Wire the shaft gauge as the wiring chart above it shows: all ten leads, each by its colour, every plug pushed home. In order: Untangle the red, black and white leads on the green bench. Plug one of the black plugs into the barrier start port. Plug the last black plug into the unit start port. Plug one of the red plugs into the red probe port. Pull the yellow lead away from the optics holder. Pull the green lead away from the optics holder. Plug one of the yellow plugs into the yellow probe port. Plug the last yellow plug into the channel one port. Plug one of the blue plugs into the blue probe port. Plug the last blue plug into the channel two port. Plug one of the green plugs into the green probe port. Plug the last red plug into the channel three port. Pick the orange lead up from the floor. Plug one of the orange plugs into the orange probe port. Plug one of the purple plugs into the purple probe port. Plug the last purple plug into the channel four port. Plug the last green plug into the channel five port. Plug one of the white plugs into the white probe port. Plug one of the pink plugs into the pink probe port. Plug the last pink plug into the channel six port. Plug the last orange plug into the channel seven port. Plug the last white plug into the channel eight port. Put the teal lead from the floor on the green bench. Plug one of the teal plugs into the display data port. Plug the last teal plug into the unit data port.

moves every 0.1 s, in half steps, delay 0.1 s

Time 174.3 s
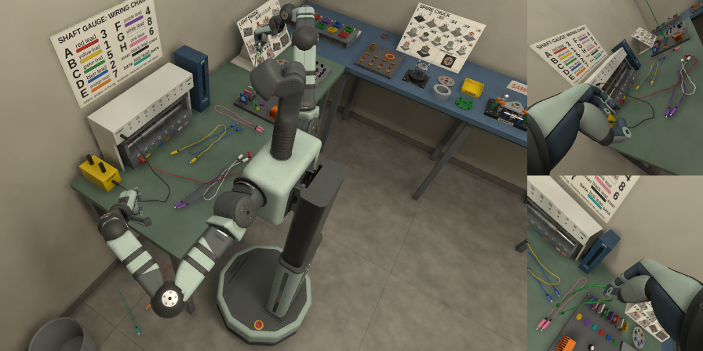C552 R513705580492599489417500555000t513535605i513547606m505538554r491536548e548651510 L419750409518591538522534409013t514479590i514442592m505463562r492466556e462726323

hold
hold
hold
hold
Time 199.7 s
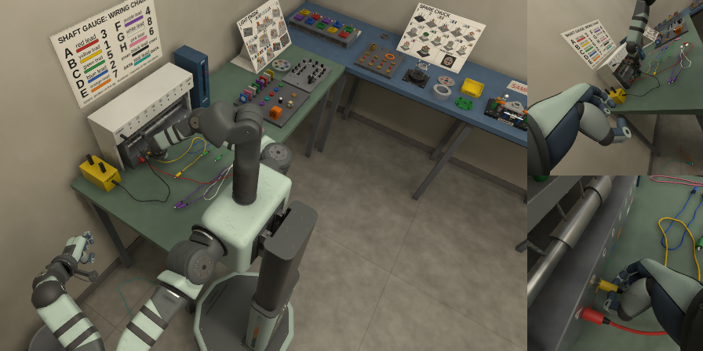C552 R399803506430571508555546570002t512528590i516548592m506538552r492536547e466712472 L394750367518591538522534409013t514479590i514442592m505463562r492466556e437727281

R484490509
R482490509
R482492509
R484492509
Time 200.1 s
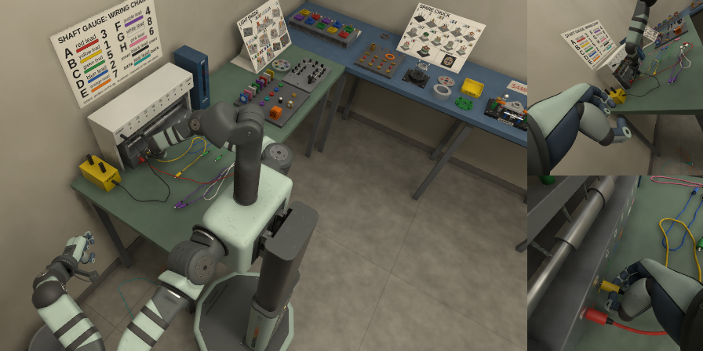C552 R398802506431572508555545570002t510529589i515548592m506538552r492536547e465714471 L394750367517591538522534409013t514479590i514442592m505463562r492466556e437726281

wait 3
R488492508
R492494509502498502500
R495494507
R495494507
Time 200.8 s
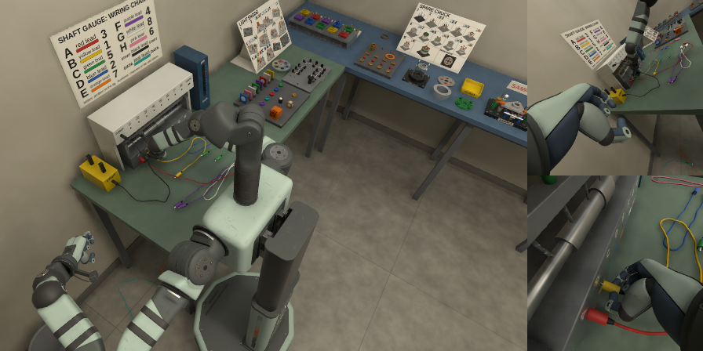C552 R398802507431571508555545570001t510529589i515548592m506538552r492536547e465713472 L394750367518591538522534409013t514479590i514442592m505463562r492466556e437726281

R495496505
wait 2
R495494505t506515493i503485490m500500501
R497494506t505506498i501494496m500499504r500499503
Rt504496500i499505499m500500505r500498506
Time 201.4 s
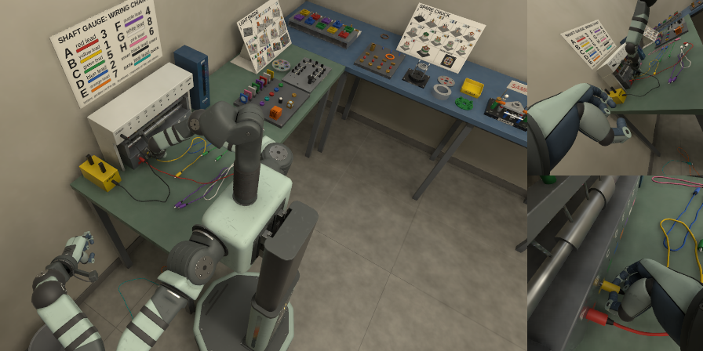C552 R398802507430571508555545570002t510529589i515548592m506538553r492536547e466713472 L394750367518591538522534409013t514479590i514442592m505463562r492466556e437726281

Rt504492502i499509500m500499507r500499505
Rt503492502i499510500m500499506r500499506
R502500498t501495501i499506500r500500506
Ri500502500
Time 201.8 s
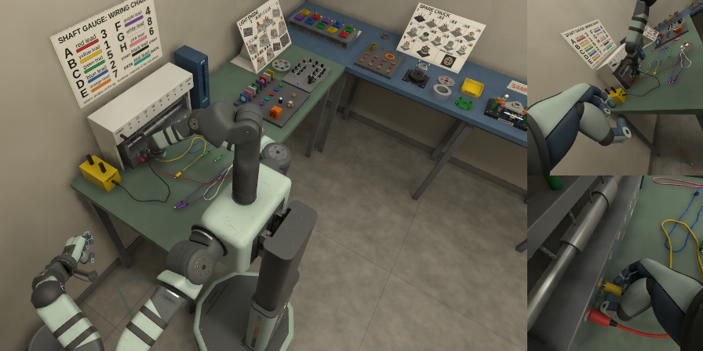C552 R397802507430571508554545571013t514521591i514558591m506536560r492534554e466713472 L393750367518591538522534409013t514479590i514442592m505463562r492466556e437727281

Rt500500499m499501502
Ri500499500m499501502
Rr499500501
Rr499500500
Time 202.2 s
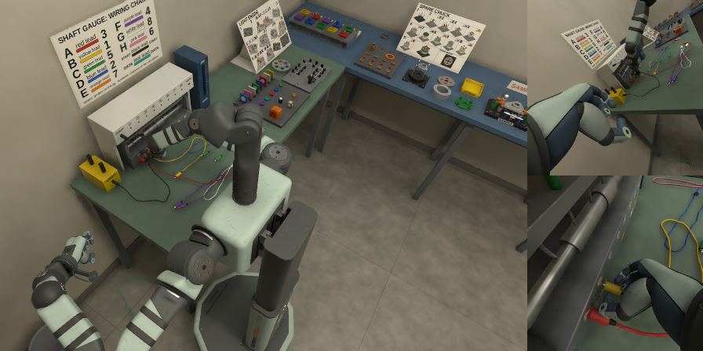C552 R397802507430571508554545571014t515521590i514558591m505537562r492534558e466713472 L394750367518591538522534409013t514479590i514442592m505463562r492466556e437727281

Rm500500502
Rr500500499
hold
Rr501500499
hold
Rm501501501r500500499
Rr500500499
hold
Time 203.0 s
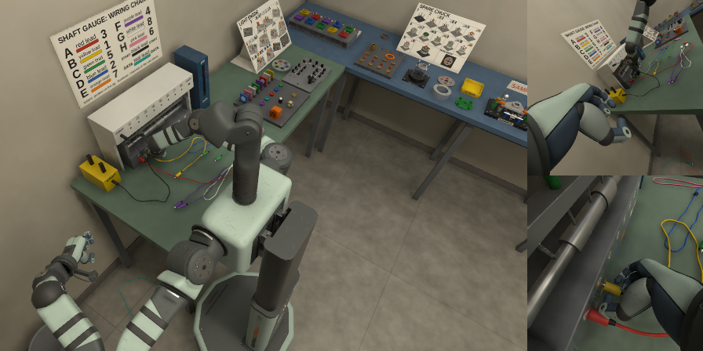C552 R397802507430571508554545571014t515521590i514558591m505537562r492534556e466713472 L394750367518591538522534409013t514479590i514442592m505463562r492466556e437727281

R507500497502498502500
R511502494502496502500
R516502491502492502500
R521502488503490505500m499499499
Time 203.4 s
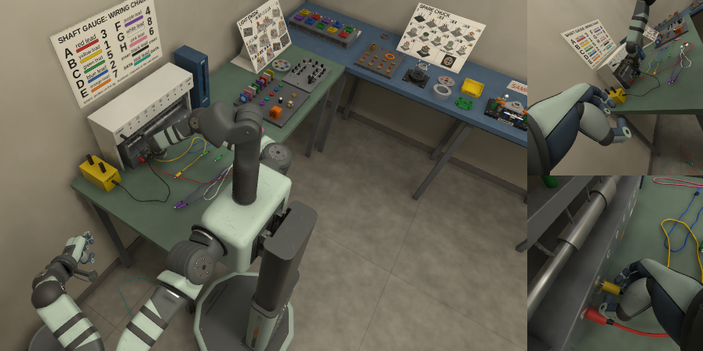C552 R398802506429570507552545572014t515521590i514558591m506537563r492534555e467711473 L393750367518591538522534409013t514479590i514442592m505463562r492466556e437727281

R521500488503492505500
R516500489501494504500
hold
R506500499
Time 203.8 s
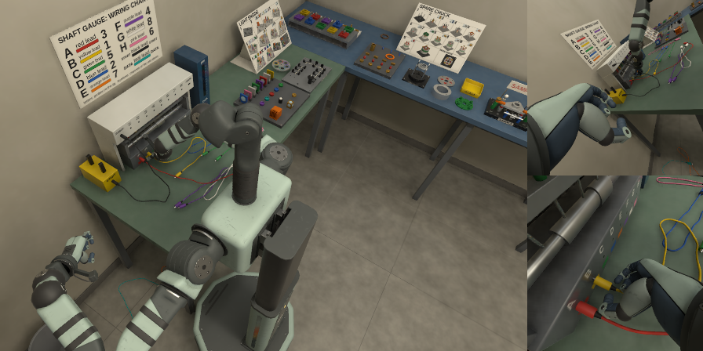C552 R401802504427568504547546576014t515521590i514558591m505536562r492534555e468709475 L394750367518591538522534409013t514479590i514442592m505463562r492466556e437727281

hold
hold
hold
Rt500503500i500497500
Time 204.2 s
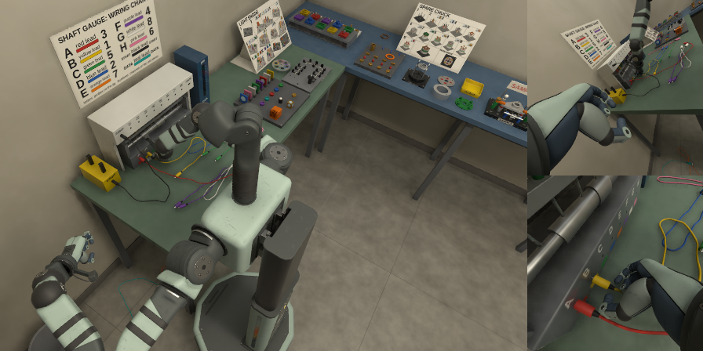C552 R401803504427568504547546576014t515521590i514558591m505536562r492534555e468709476 L394750367518591538522534409013t514479590i514442592m505463562r492466556e437727281

Rt500505500i501495500
hold
Ri501495500
Rt500502500i500495500
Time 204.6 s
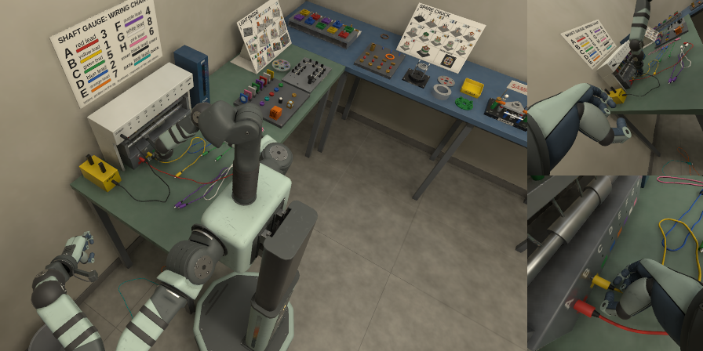C552 R401803504427568504547546576007t515525590i515553591m505536562r492534555e468709476 L394750367518591538522534409013t514479590i514442592m505463562r492466556e437727281

Ri500495500
Rt500502500i500495500
Rt500503500i501495500
Rt500503500i500499500
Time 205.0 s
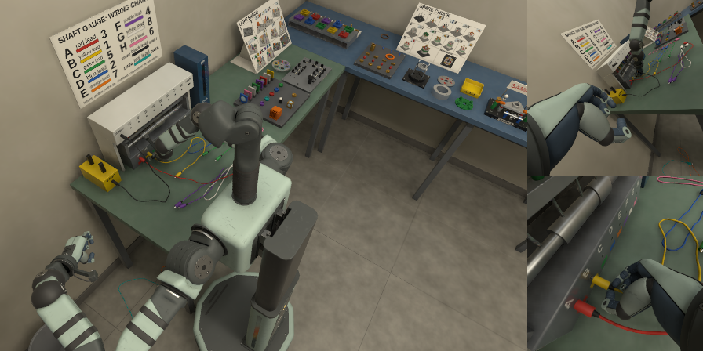C552 R401803504427568504547546576002t515527590i515548592m505536562r492534555e468709476 L394750367518591538522534409013t514479590i514442592m505463562r492466556e437727281

Rt500504500i500501500
Rt500504500
Rt500504500
Rt500504500
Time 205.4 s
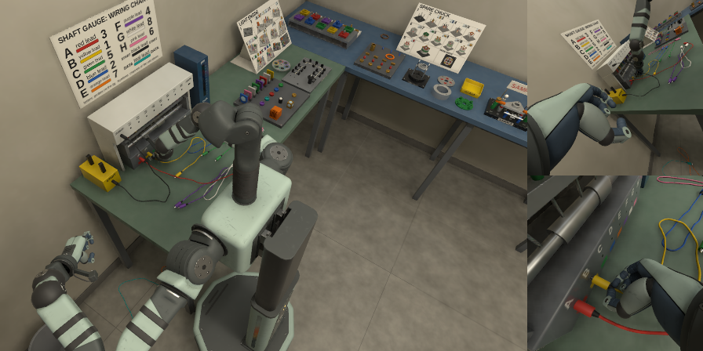C552 R401803504427568504547546576000t515531591i516548592m505536562r492534555e468709476 L394750367518591538522534409013t514479590i514442592m505463562r492466556e437727281

Rt500501499i500498499
Rt501503498i501495498m500500498r500500498
Rt501505497i501493497m500500497
Rr500500497
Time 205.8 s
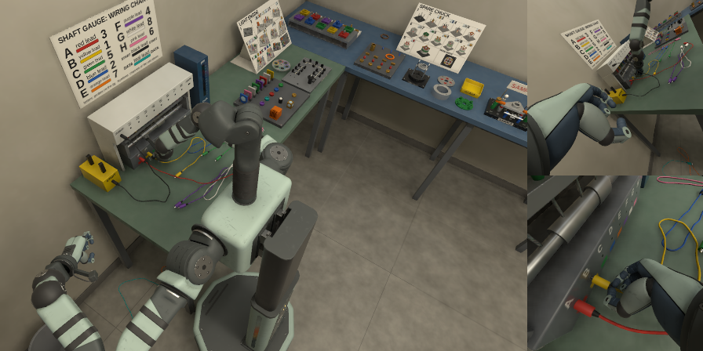C552 R401803504427568504547546576000t515532590i516547592m505536561r492534554e468709476 L394750367518591538522534409013t514479590i514442592m505463562r492466556e437727281

Rm500500497
Rr500500498
Rm500500497r500500498
R502498502r500500498
R501496504m500500497r500500498
R497494507
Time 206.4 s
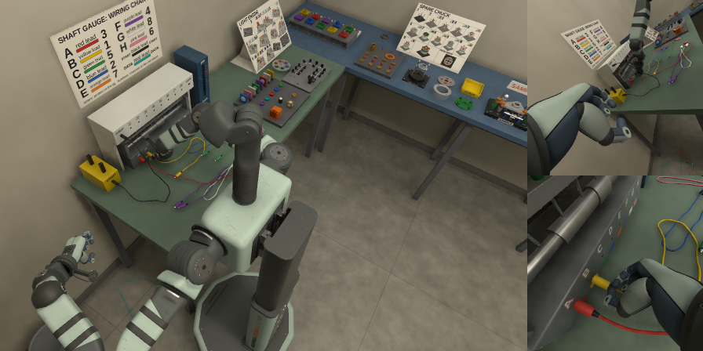C552 R402803504427568504547546576000t515532591i515547592m505536556r492534550e468709476 L394750367518591538522534409013t514479590i514442592m505463562r492466556e437727281

R490492508m500500498r500501498
R484492509
R480492510m500501499r500501498
R477492512502498502500
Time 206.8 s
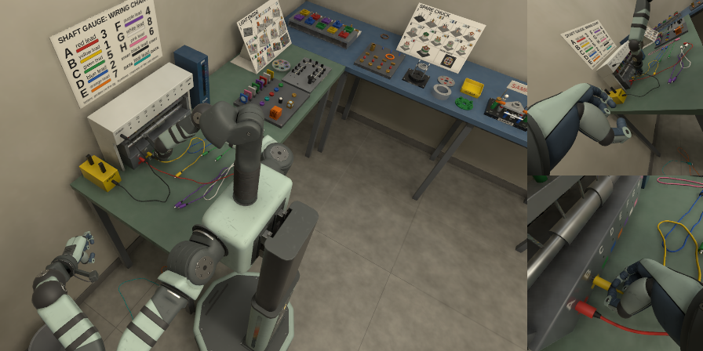C552 R401802504428569504548545575000t514532590i515547592m505536554r492535548e468709475 L394750367517591538522534409013t514479590i514442592m505463562r492466556e437727281

R477490512
R479492512
R484492511
R488494510
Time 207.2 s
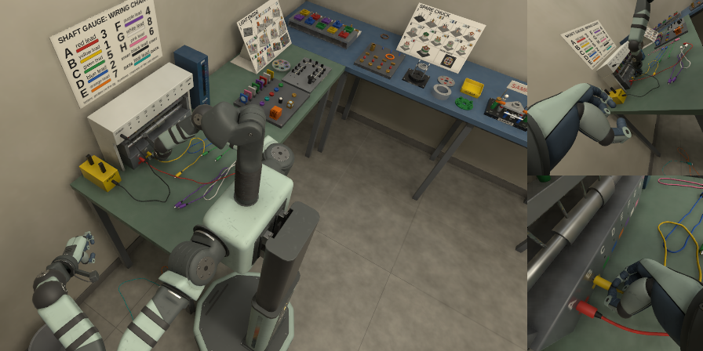C552 R401802504428569504547545576000t514533590i515548591m505537553r492535547e468710475 L394750367517591538522534409013t514479590i514442592m505463562r492466556e437726281

R490494508
R490494508
hold
R490494508
hold
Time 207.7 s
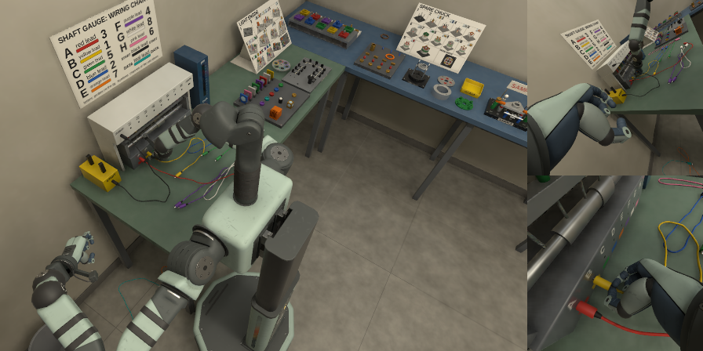C552 R401802504428569504547545576000t514532590i515548591m505537553r492535547e468709475 L394750367518591538522534409013t514479590i514442592m505463562r492466556e437726281

hold
Rt501504498i501495498r500501500
Rt501498499i500500499m500500503r500500503
Rt500492500i499507500m500500506r500498505
Rt500489502i498510501m500501506r500498506
Rt500488503i498511502m500500505r500499506
Rt500494501i498509503m500499503r500500506
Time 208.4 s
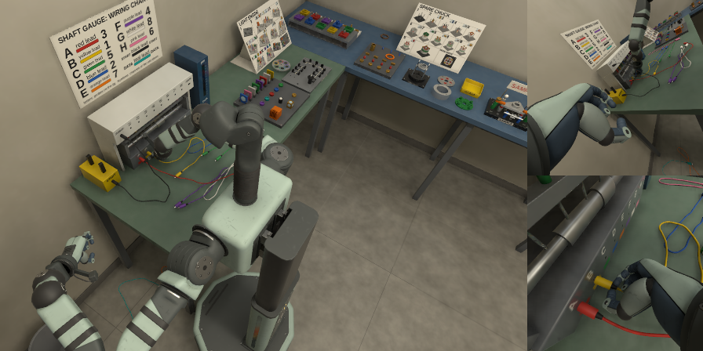C552 R400802505427569504547545576006t514526590i515551589m505537558r492534552e468709475 L394750367518591538522534409013t514479590i514442592m505463562r492466556e437726281

Rt500498499i499505501m500499503
Ri500499500
Rm500500501
hold
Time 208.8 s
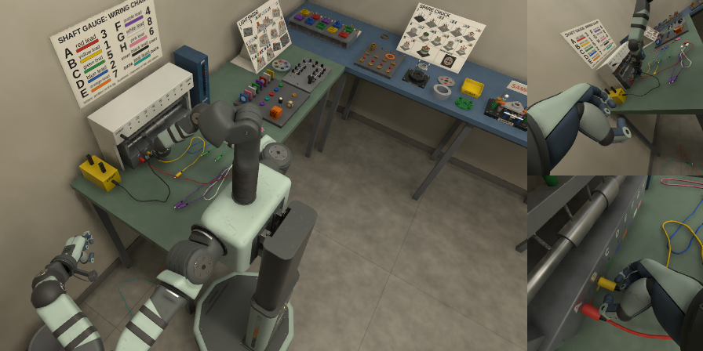C552 R399802505427568504546545576015t514520590i514559592m505536562r492534557e468709475 L393750367518591538522534409013t514479590i514442592m505463562r492466556e437727281

hold
Rr500500499
hold
Rr500500499
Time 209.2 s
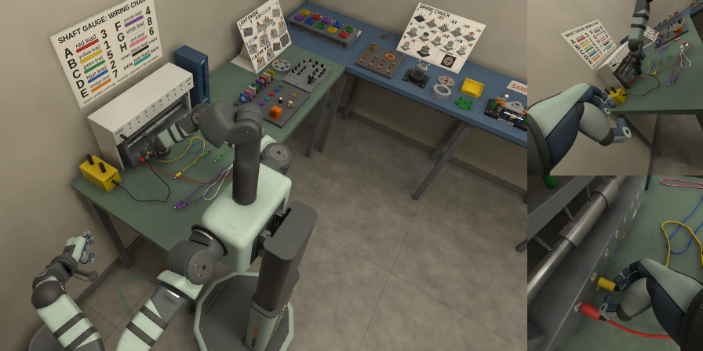C552 R399802505427568504546545576014t514520590i514558592m505536563r492534557e468709475 L394750367518591538522534409013t514479590i514442592m505463562r492466556e437727281

Rr500500499
hold
hold
Rr499500499
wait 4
Rr501500500
R504500501r501500501
R506502499
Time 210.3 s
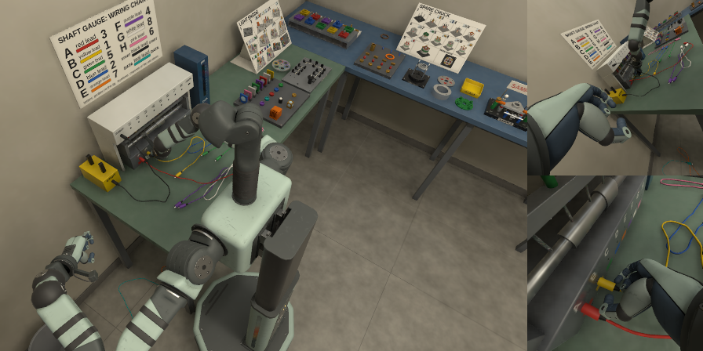C552 R399802505427568504546545576014t514521590i514558592m505536563r492534555e468709475 L394750367518591538522534409013t514479590i514442592m505463562r492466556e437727281

R511504498
R513506496
R513506496
hold
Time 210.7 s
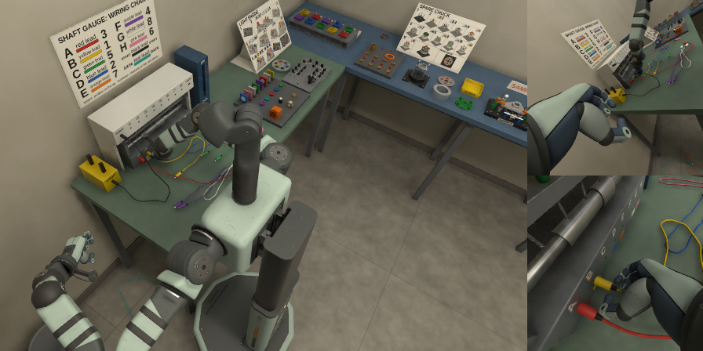C552 R401803505427568504546545576014t514521590i514558592m505536562r492534556e468709476 L394750367518591538522534409013t514479590i514442592m505463562r492466556e437727281

hold
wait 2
Rt501503500i501496500
Rt501505500i501495500
R504498499i501495500
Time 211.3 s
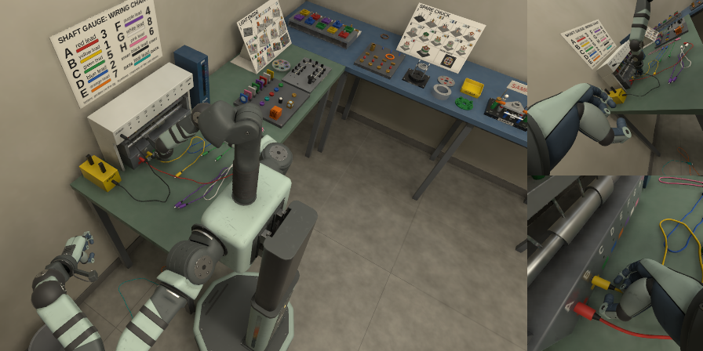C552 R401803505427568504546545576010t514523590i515555592m505536562r492534556e468709476 L394750367518591538522534409013t514479590i514442592m505463562r492466556e437727281

Ri500495500
Rt500502500i500495500
Rt500502500i500495500
Rt500502500i501495500
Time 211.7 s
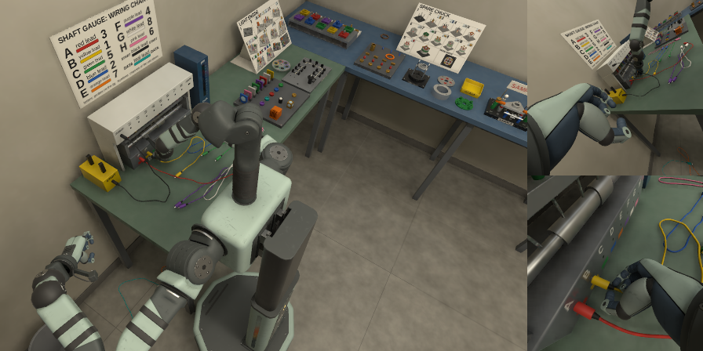C552 R401803505427568504546545576004t515526590i515549592m505536562r492534556e468709476 L394750367518591538522534409013t514479590i514442592m505463562r492466556e437727281

Rt500503500i501495500
Rt500503500i501495499
Rt500504500i500500499
Rt500502500
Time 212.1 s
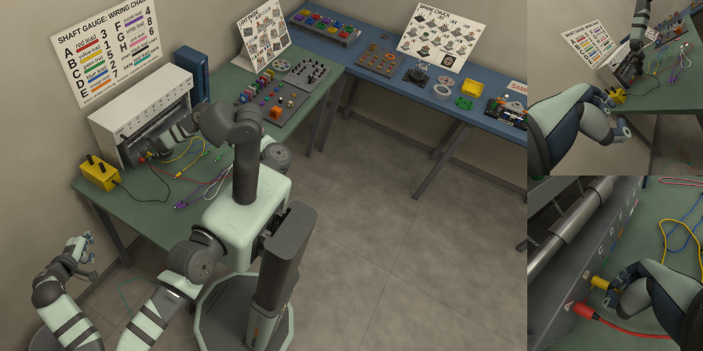C552 R401803505427568504546545576000t515529591i516546592m505536562r492534556e469709476 L394750367518591538522534409013t514479590i514442592m505463562r492466556e437727281

Rt500502499i500497499r500500499
Rt500503498i501493498m500500498r500500498
Rt500504497i501492497m500500497r500500497
Rt500505497
Rm500500497r500500498
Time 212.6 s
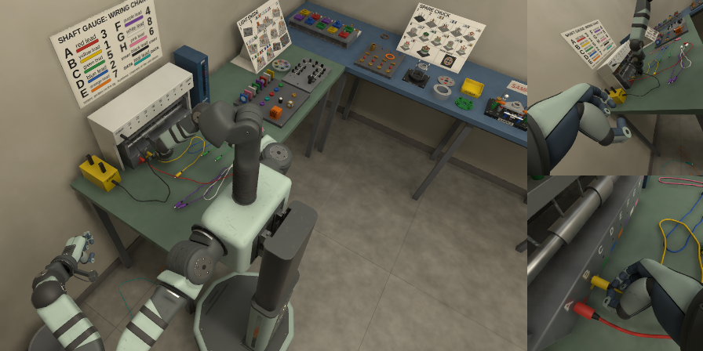C552 R401803505427568504546545576000t515530590i516544592m505536559r492534553e469709476 L394750367518591538522534409013t514479590i514442592m505463562r492466556e437727281

Rr500500498
Rm500500497r500500498
R500496500r500500498
R500492502
R495490505m500500498r500500498
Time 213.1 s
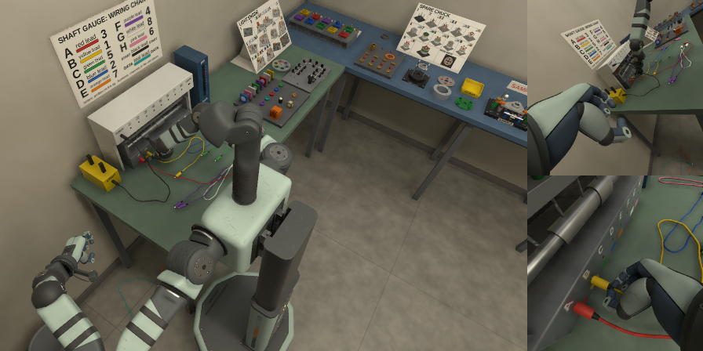C552 R401803505427568504546545576000t515530590i516544592m505536556r492534550e469709476 L394750367518591538522534409013t514479590i514442592m505463562r492466556e437727281

R489492506
R482492509
R476492510t501506498i501494497m500501498r500501499
R478492510
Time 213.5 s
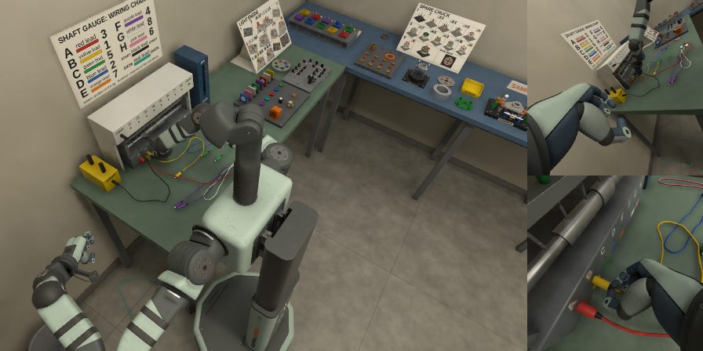C552 R400802505428569503547545576000t514530590i516544591m505536555r492534549e468710475 L394750367517591538522534409013t514479590i514442592m505463562r492466556e437726281

R480490510
Rr500501499
R486492511
R488494510
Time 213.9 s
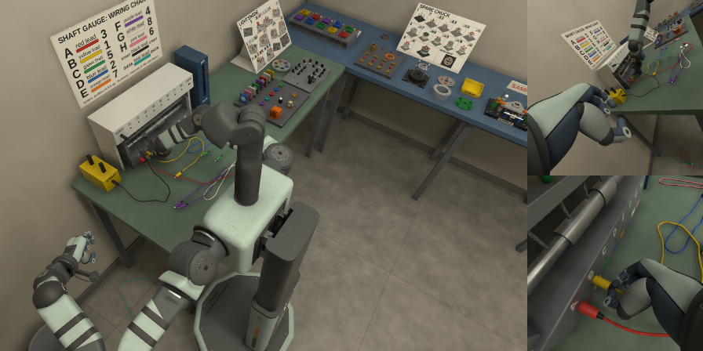C552 R400802505428569503547545576000t514530589i516545591m505537553r492536547e468710475 L394750367517591538522534409013t514479590i514442592m505463562r492466556e437726281

R490494508
R492494509
hold
R490494508
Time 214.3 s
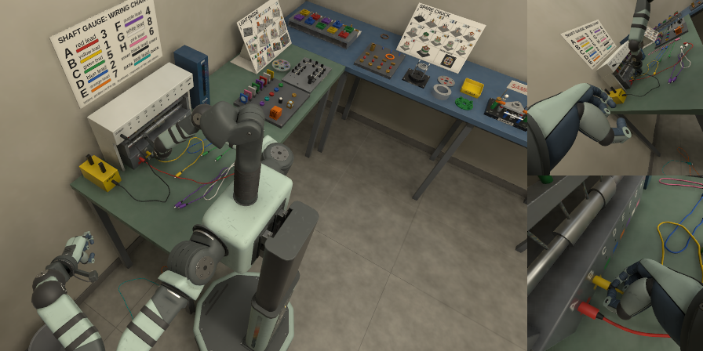C552 R400802505427569503547545576000t514530589i516545591m505537553r492536547e468710475 L394750367518591538522534409013t514479590i514442592m505463562r492466556e437726281

hold
hold
Rt501503499i501495498m500500501
Rt501498500i500503500m500499504r500499504
Rt500492501i499511500m500498505r500500506
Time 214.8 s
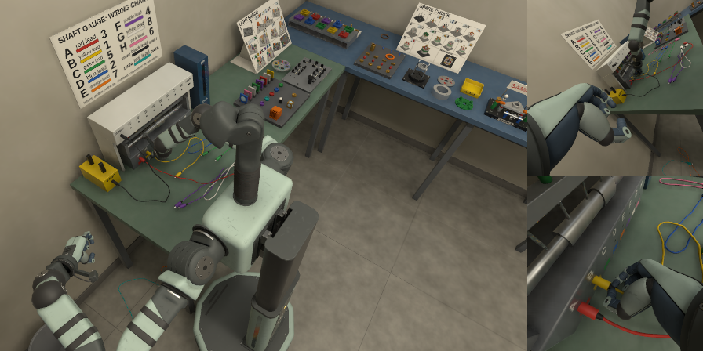C552 R400802505427569503547545576000t514530589i516545591m505537554r492536548e468710475 L394750367518591538522534409013t514479590i514442592m505463562r492466556e437726281

Rt500491502i498513501m500500505r500498507
Rt499493501i498513502m500500503r500499506
Rt500497500i498511502m500500503r500499505
Ri500503500m500501505
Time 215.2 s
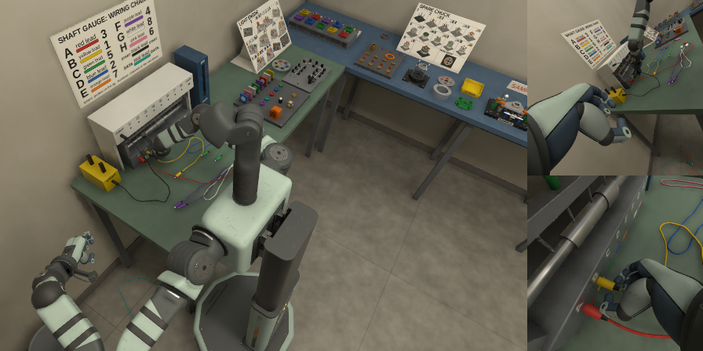C552 R398801506427568504546545576013t514522591i514558592m505536559r492534555e468710475 L393750367518591538522534409013t514479590i514442592m505463562r492466556e437726281

Ri500499500m500501506
Ri500497500
Ri500498500
Rr499499499
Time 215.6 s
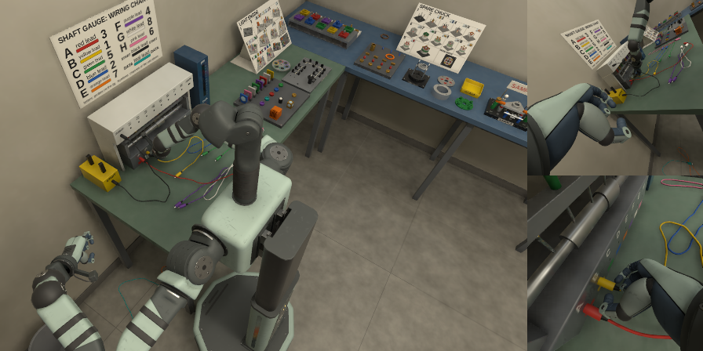C552 R399801505427568504546545576014t514521590i514558591m505536564r492534558e468710475 L394750367518591538522534409013t514479590i514442592m505463562r492466556e437727281

hold
Rm499501501
R506496501r500500499
R512490500m499501500
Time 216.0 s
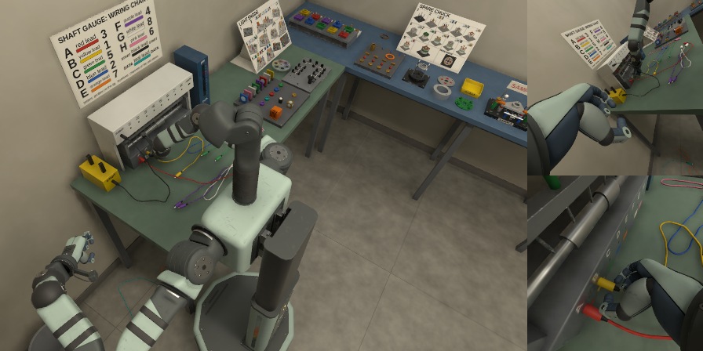C552 R399801506427568504546545576013t514521590i514558591m505537564r491533557e468710475 L394750367518591538522534409013t514479590i514442592m505463562r492466556e437727281

R523484496r501500499
R534478490m500500499
R544476482m500499499
R554478474500498500500r500501500
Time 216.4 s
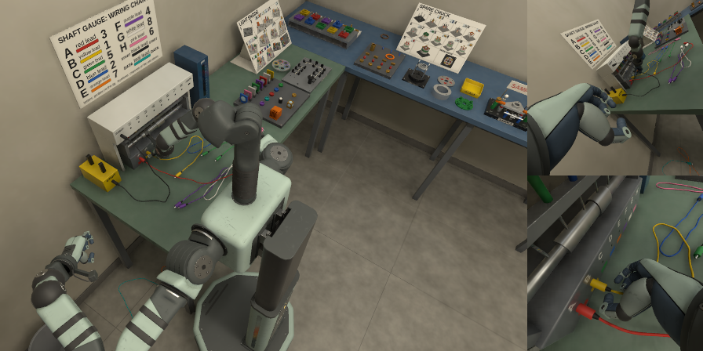C552 R403798504427568504546545576014t514521590i514558591m505537564r492533556e470705477 L393750367518591538522534409013t514479590i514442592m505463562r492466556e437727281

R550484473502490498500
R538490481503482494500
R524494490505474493500
R515496499507468493500
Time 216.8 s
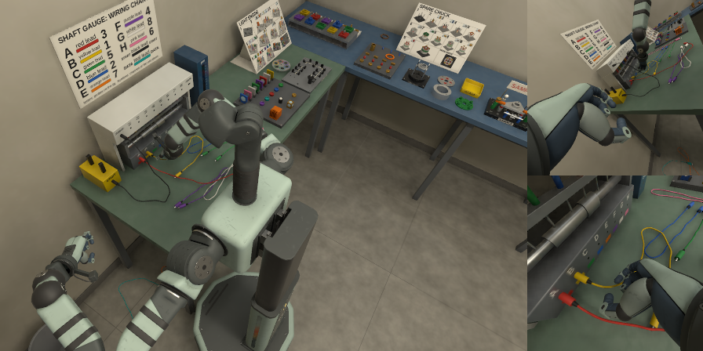C552 R412795500428570499540543581013t514521590i514558591m505536563r492534556e474698480 L394750367518591538522534409013t514479590i514442592m505463562r492466556e437727281

R510498502509464494500
R510498502509464494500
R510498502509464494500
R508498500509462494500
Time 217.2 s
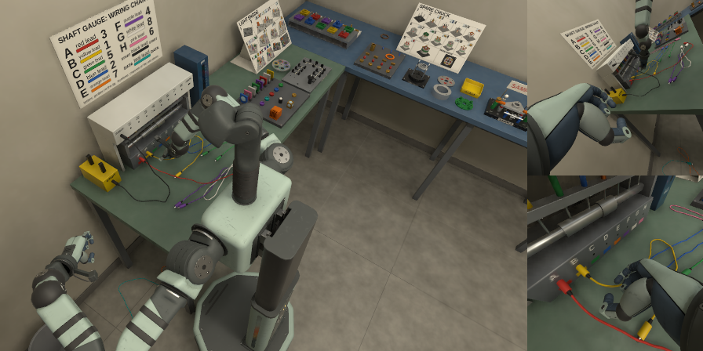C552 R414795499435574485518535592013t514521590i514558591m505536563r492534556e477694482 L394750367518591538522534409013t514479590i514442592m505463562r492466556e437727281

R506498501511462494500
R508500502511464496500
R510498500511464498500
R514498501511464498500
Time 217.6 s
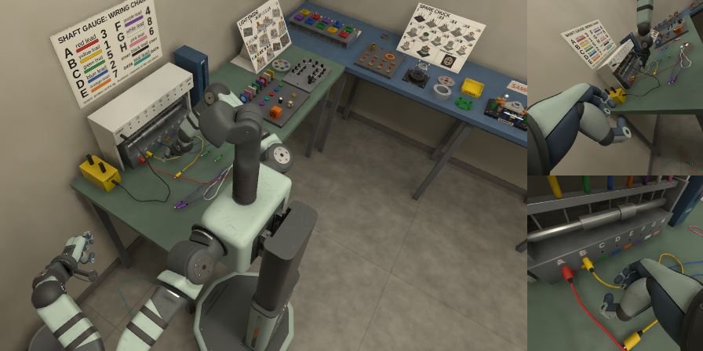C552 R415795499442578476497528596013t514521590i514558591m505536563r492534556e479693483 L394750367518591538522534409013t514479590i514442592m505463562r492466556e437727281

R521498498511464498500
R529500496511464498500e513492509
R534498494512462500500
R538498493512462500500
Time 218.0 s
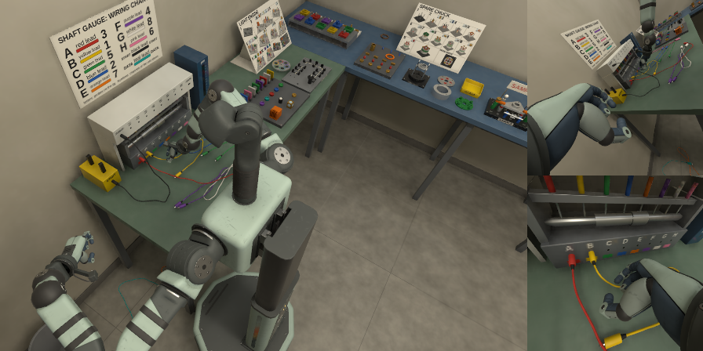C552 R420795498450581468472520594013t514521590i514558591m505536563r492534556e482691485 L394750367518591538522534409013t514479590i514442592m505463562r492466556e437727281

R540500494512464500500
R542500494512464502500
R540500494510464502500
R540500492509462504500
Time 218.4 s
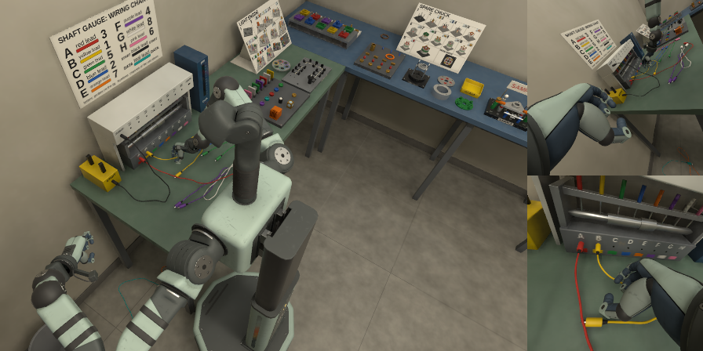C552 R429796496460584463446511583013t514521590i514558591m505536563r492534556e488690490 L394750367518591538522534409013t514479590i514442592m505463562r492466556e437726281

R540500492511462504500
R542502492511464504500
R534506490509468504500
R527516487507472505500
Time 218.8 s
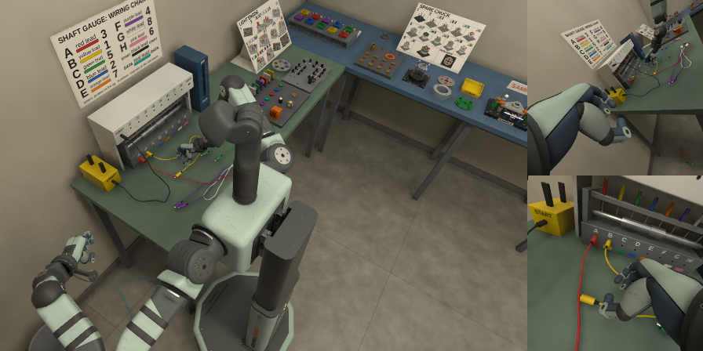C552 R436796495467586461428504569013t514521590i514558591m505536563r492534556e491691493 L394750367518591538522534409013t514479590i514442592m505463562r492466556e437726281

R513524486505480505500
R503528486502488502500
R498520487500496500500
R499508494
